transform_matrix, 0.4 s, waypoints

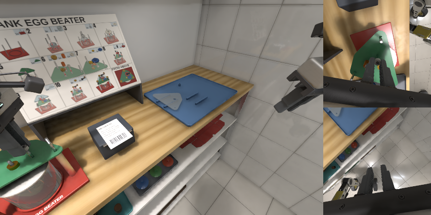R 377 -298 228, 34 6 -94, 18 -98 0, 18. L 321 305 167, 0 1 -100, -96 -28 0, 13. Base. Camera 127 -2 417, 80 -2 -60, -2 -100 0
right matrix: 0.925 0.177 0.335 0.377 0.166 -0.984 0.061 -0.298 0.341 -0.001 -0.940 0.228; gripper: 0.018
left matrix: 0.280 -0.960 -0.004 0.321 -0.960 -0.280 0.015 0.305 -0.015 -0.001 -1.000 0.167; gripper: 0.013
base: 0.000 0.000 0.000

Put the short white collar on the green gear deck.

right matrix: 0.925 0.177 0.335 0.377 0.166 -0.984 0.061 -0.298 0.341 0.000 -0.940 0.228
left matrix: 0.279 -0.960 -0.003 0.321 -0.960 -0.279 0.014 0.304 -0.014 -0.001 -1.000 0.155; gripper: 0.000
